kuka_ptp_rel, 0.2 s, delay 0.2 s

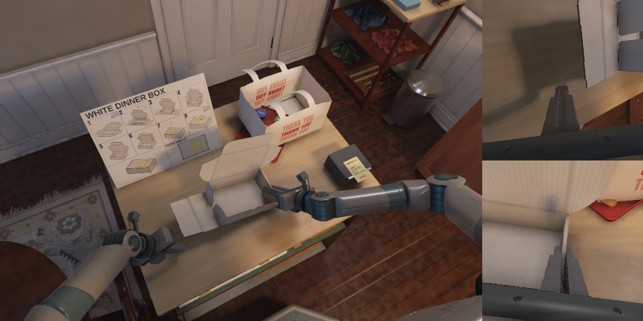R joints 36 34 -77 105 -2 -58 92, 618 -91 43, 71 22 -67, 0 -95 -30, 6. L joints 72 53 -111 92 109 -39 22, 551 262 63, 0 -49 -87, 0 -87 49, 0. Torso joints 916. Base. Camera 225 266 1106, 44 -26 -86, -45 -89 4

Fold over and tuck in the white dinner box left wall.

R: PTP_REL {A1 1.04, A2 -1.48, A3 -1.02, A4 -0.01, A5 0.21, A6 -4.30, A7 -2.10}
R: GRIP(5.7)
L: PTP_REL {A1 0.05, A2 -0.60, A3 0.81, A4 -1.64, A5 3.56, A6 -0.37, A7 -3.04}
L: GRIP(3.1)
